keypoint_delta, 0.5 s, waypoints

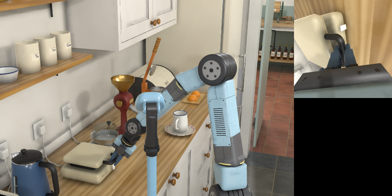R -155 852 1568, -50 84 19, 79 54 -29, 16. Camera 1855, 0 33 94, 100 1 0

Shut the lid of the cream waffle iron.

R500500500486491506514510495
